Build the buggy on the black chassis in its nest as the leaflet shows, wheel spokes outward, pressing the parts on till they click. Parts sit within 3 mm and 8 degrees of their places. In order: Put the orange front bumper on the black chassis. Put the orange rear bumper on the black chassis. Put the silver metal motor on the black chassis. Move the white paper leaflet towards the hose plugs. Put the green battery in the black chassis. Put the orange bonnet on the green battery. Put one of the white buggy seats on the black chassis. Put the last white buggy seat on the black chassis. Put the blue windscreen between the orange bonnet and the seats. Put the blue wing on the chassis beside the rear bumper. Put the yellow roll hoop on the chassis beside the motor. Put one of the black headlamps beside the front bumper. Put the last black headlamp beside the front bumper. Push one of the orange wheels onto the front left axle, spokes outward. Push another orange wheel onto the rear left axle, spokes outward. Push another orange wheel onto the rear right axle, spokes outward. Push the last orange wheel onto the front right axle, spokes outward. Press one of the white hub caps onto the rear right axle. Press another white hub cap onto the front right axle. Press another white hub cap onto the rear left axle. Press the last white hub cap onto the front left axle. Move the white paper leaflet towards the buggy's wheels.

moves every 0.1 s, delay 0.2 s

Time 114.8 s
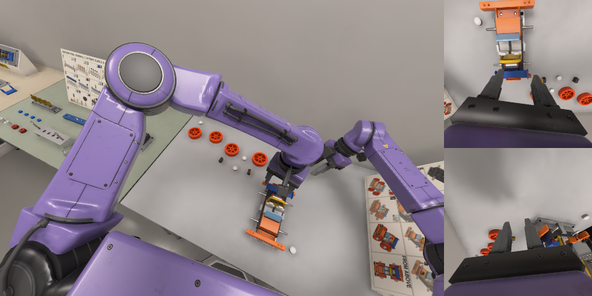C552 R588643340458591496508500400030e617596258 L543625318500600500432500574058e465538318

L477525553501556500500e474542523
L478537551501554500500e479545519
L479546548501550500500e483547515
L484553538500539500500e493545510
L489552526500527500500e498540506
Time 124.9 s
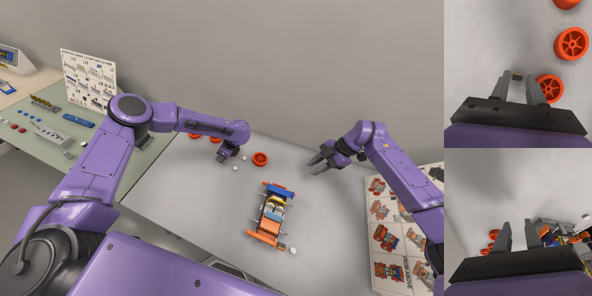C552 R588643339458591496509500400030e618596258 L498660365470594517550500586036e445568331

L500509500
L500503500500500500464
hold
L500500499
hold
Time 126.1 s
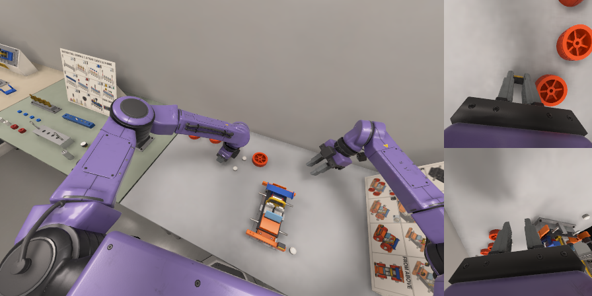C552 R588643339458591496509500400030e618596258 L500656360469594514542500591021e445567330

L522473423500456501500e522469493
L523477419499453501500e523473492
L524480418498452501500e523472490
L524482418498452500500e521474489
L525483417499452500500e519475488
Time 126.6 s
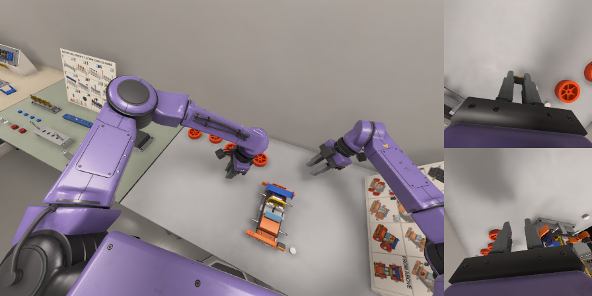C552 R588643339458591496509500400030e617596258 L509645326467594492475499597021e454553327

L526485417499451500500e517477488
L527488418499452500500e518479487
L525494426498456500500e517483488
L522500436499462499500e517488489
L514510458499474499500
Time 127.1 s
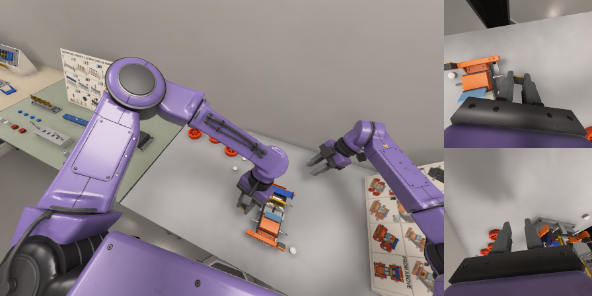C552 R588643339458591496509500400030e617596258 L520640294478594474421499561021e462542322

L507517478
L502516494499495499500
hold
hold
hold
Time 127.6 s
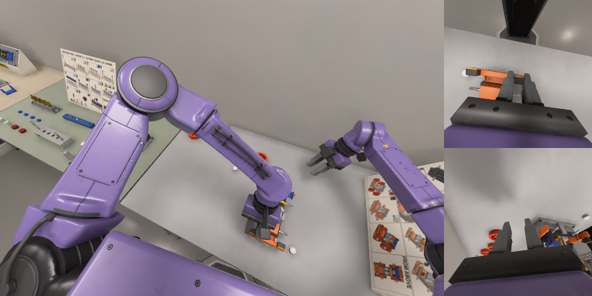C552 R588643339458591496509500400030e617596258 L523645283486594468409501541021e467543320

L500500499
hold
hold
L501501500
L501502499
L501503499
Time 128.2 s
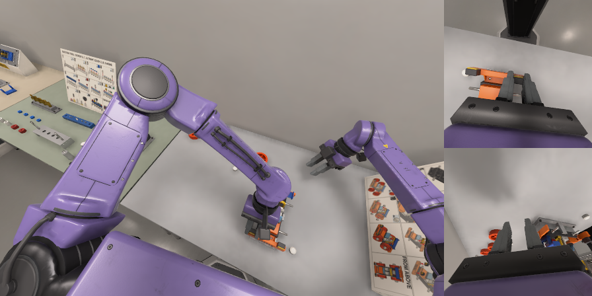C552 R588643339458591496509500400030e617596258 L523645283486594469409501541021e467543320

L500504500
L500506500
L499507500
L499508499
L499508499
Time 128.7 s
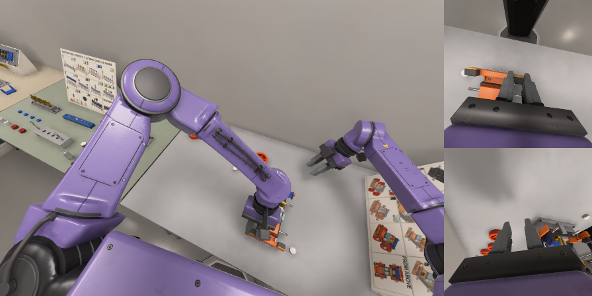C552 R588643339458591496509500400030e618596258 L524647283486594468409501541021e468544320

L499510498
L500511498
hold
hold
L500507499
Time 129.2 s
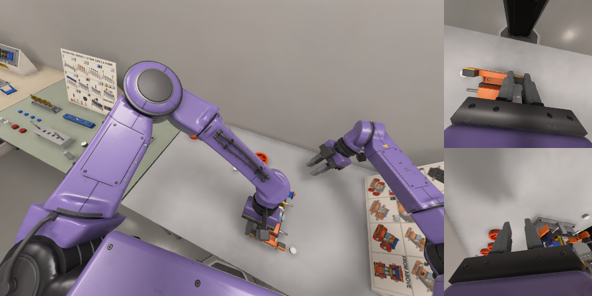C552 R588643339458591496509500400030e618596258 L524648283487594468409501541021e469544321

L500503500
L500501500
L500500500
hold
hold
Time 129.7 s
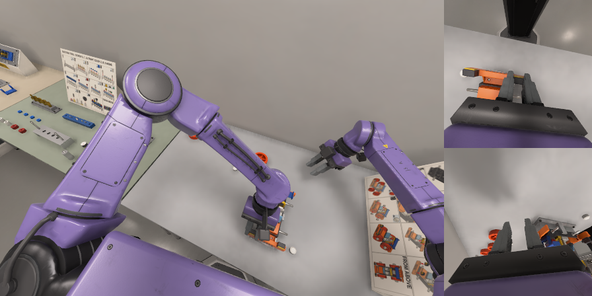C552 R588643339458591496509500400030e617596258 L524647283486594468409501541021e468544320

L500500500500500500510
L500500500500500500508
hold
hold
hold
hold
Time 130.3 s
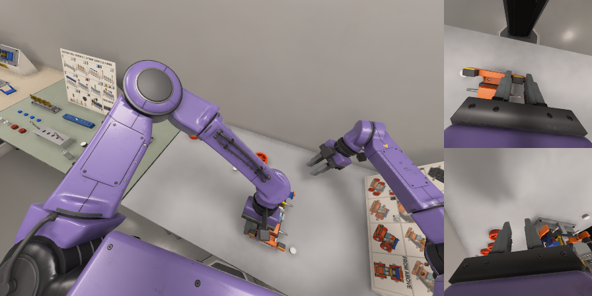C552 R588643339458591496509500400030e618596258 L524647283486594468409501541029e468544320

L500488500e495495500
L498477503500501500500e488490500
L491469518499508501500e479490503
L480472536497516502500e473497507
L471481554495524504500e471506511
L465492566494528505540e474512512
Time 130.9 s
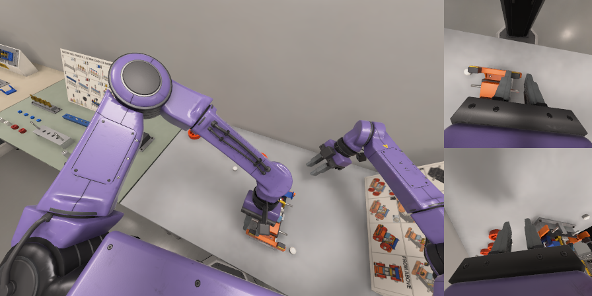C552 R588643339458591496509500400030e617596258 L520637291482593469414501552029e462541321

L461499572494531506540e480515511
L461502574495532506540e485515509
L461503574496532507526e490515507
L461504575497532507500e493517507
L460505575497532508500e494516506
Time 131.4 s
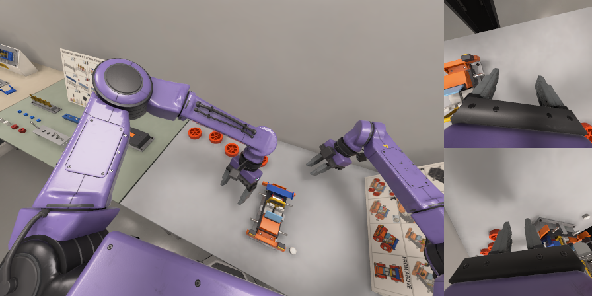C552 R588643339458591496508500400030e618596258 L503636322461588475447501585094e452547326

L460505576498532508500e494517506
L461506576499532508500e493519506
L462506577500532508500e491520506
L462507577500532508500e489522506
L463508577501532508500e488525506
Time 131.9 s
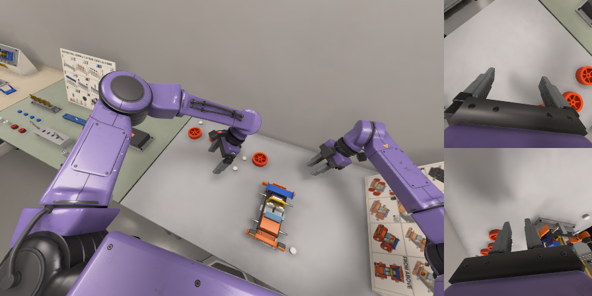C552 R588643339458591496508500400030e618596258 L486639356444583496493501600094e449555328

L463509577502532508500e486525505
L464510577503533508500e484525504
L465510577504532507500e481523502
L467512575504532507500e484523502
L470514568504529506500e485520500
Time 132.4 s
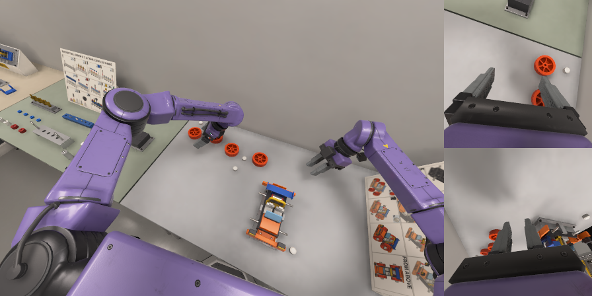C552 R588643339458591496508500400030e618596258 L472642387439576523536501593094e442566330

L475516557504525505500e489517500
L484519537504516503500e495515499
L492521519e500514499
L499516506
L500509501501502500500
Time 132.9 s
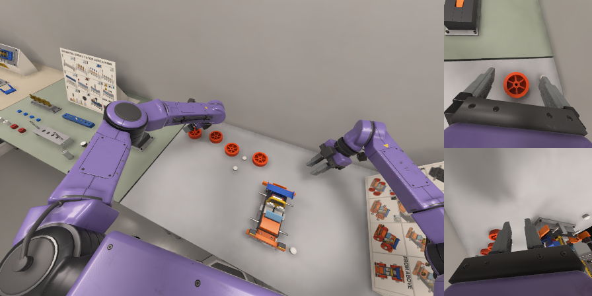C552 R588643339458591496508500400030e618596258 L462649409445571544563500578094e440574330

hold
hold
hold
L499505500500500500491
L499512500
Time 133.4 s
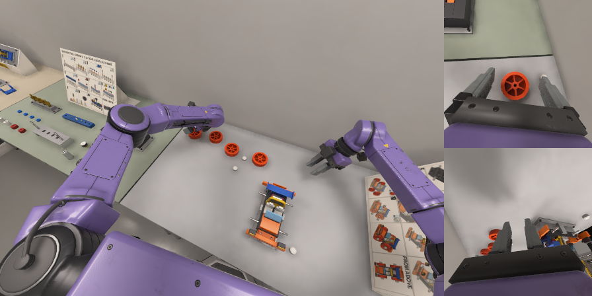C552 R588643339458591496509500400030e618596258 L462652409446571546564500576094e440575331

L499519500
L500523500
L500521500
L500516500
L500508500
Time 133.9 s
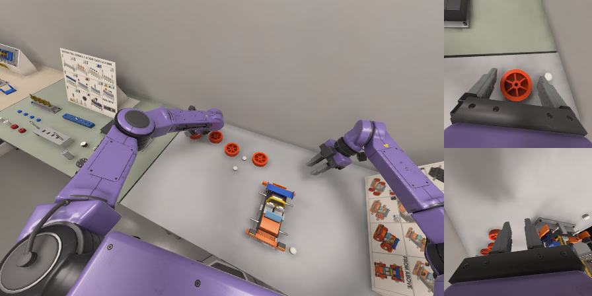C552 R588643339458591496509500400030e618596258 L462660409446571545564500577085e443579330

L501504499500500500460
L500501499500500500460
L500500500500500500460
L500500500500500500490
L500500500500500500490
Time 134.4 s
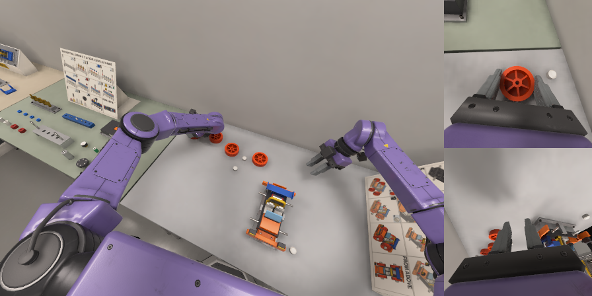C552 R588643339458591496509500400030e618596258 L462662409446571546564500577067e444580330

L500500500500500500490
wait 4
L500487499
L502476495499500497500e483484501
L512471475497502489500
L523476451495504479500
L532483431493506472500e437469489
L536489423491506468500e438481484
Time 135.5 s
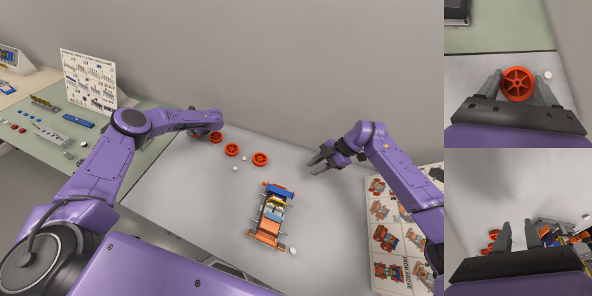C552 R588644339458591496509500400030e617596257 L465654402455577545566494575067e432572330

L538494420491506467500e442492480
L540495420491507467500e448499478
L541497419491507467500e451508476
L541497419491507466500
L540498418492507466500
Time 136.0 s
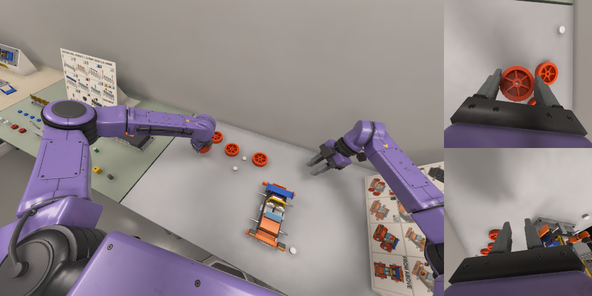C552 R588643339458591496509500400030e618596258 L482650367503593537565470570067e407567321

L540498419492507466500
L541499419493508466500
L541500419493507466500
L541503419493507467500
L539504422493507468500e492538485
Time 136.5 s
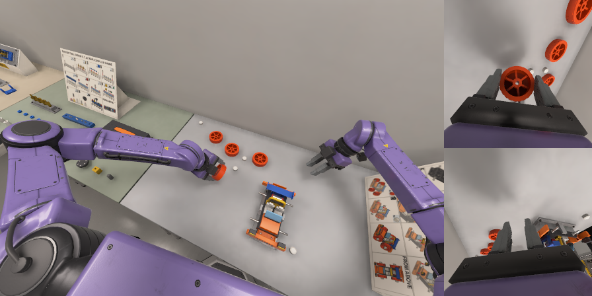C552 R588643339458591496509500400030e618596258 L500649332552582525550447568067e393575312

L531505439495506475500e496537488
L522506457496504483500e499531491
L516507472498503488500e499530489
L514508476498502490500e497537480
L514508479499501492500e496542474
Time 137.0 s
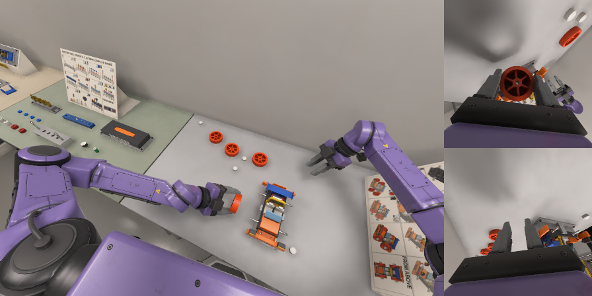C552 R588643339458591496509500400030e618596258 L513651308577562515536438569067e392590307

L516507483499501495500e502539479
L516505488e508530489
L511503494
hold
hold
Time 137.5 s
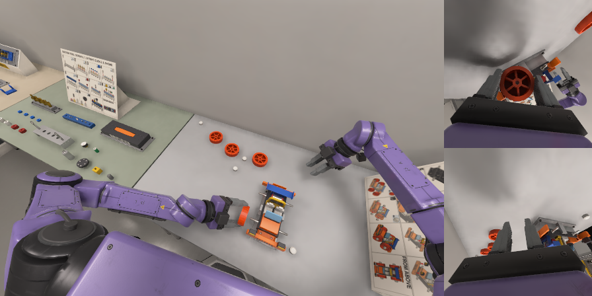C552 R588643339458591496509500400030e618596258 L520655300583555512532436570067e393605300

hold
hold
hold
L502501500
L503501499
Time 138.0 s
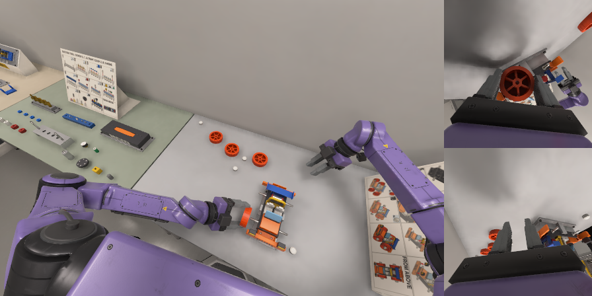C552 R588643339458591496509500400030e618596258 L520655300583555512532436570067e393605300

L504501498
L505500497e503509496
L507500497e504512495
L509500496
L511500495
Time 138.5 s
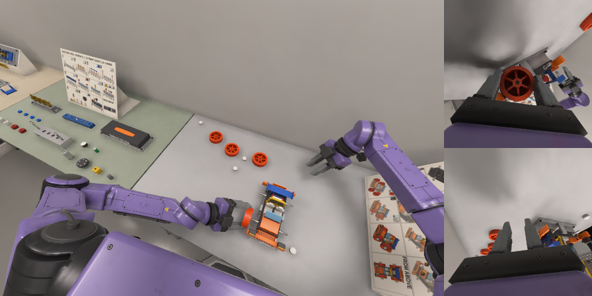C552 R588643339458591496509500400030e618596258 L522655299583555512532436570067e395608299

L512500495
L512500495
L511500495
L507500497
hold
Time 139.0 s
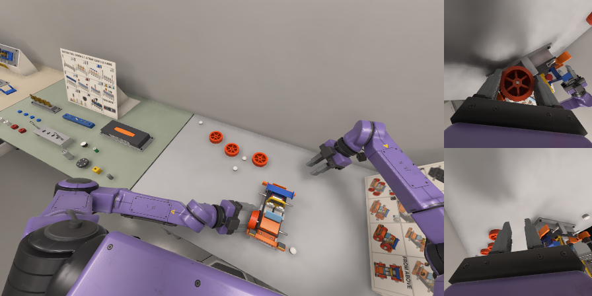C552 R588643339458591496509500400030e618596258 L528655297583555512532436570067e399613300

L501500500
L500499500
hold
hold
hold
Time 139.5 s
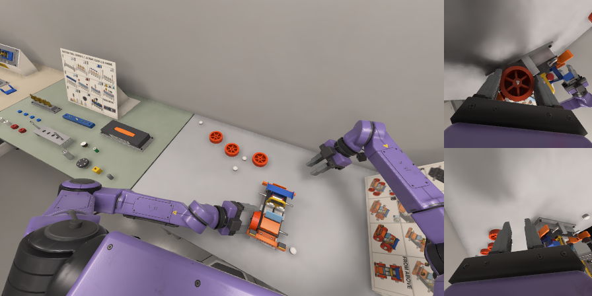C552 R588643339458591496509500400030e618596258 L527655297583555512532436570067e399613300

L500500500500500499510
hold
hold
hold
hold
hold
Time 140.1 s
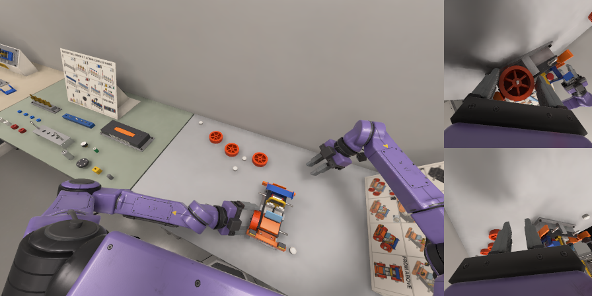C552 R588643339458591496509500400030e618596258 L528655297583554512531436570077e399613300

L489500505
L478498512500498501500
L469490527499493503500
L468481542496486505500
L471478560493477508500
L475482572490469510517e498484509
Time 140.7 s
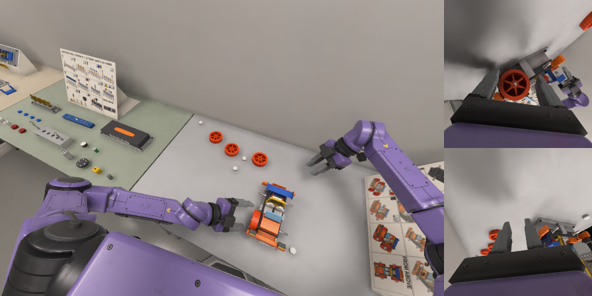C552 R588643339458591496509500400030e618596258 L520653303581556516529437572077e392604299

L478486578488465511500e507494513
L478490580486463510500
L478492581485462508500
L479493580484461506500
L480495580484461503500e526502522
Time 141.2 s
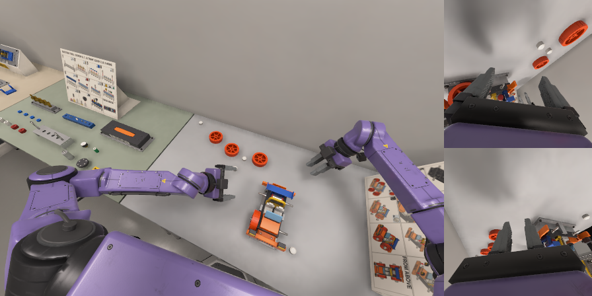C552 R588643339458591496509500400030e618596258 L509646335558571539498453588094e394600305

L481496578483461501500e529503522
L481499578483462499500e531502522
L482500577483462497500e535501523
L482502577484462495500e538501522
L484504574485462493500e540500520
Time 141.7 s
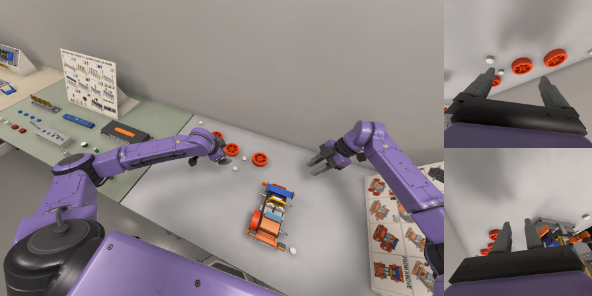C552 R588643339458591496508500400030e618596258 L500645371530584544447476581094e407600315

L486509567488466492500e538500517
L489514555491471492500e534500513
L493519535495482494500e524504507
L497521517498491497500
L499516504
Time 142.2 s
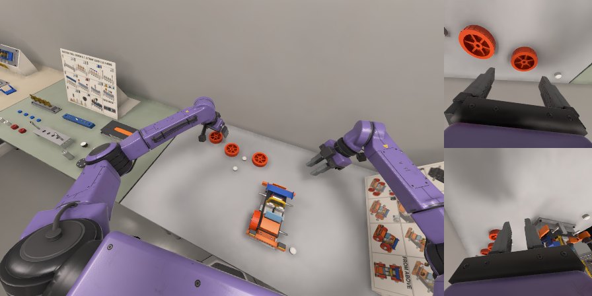C552 R588643339458591496508500400030e617596258 L493649402518591538410499544094e423600322

L500508500
hold
hold
L500507499500500500491
L500513499
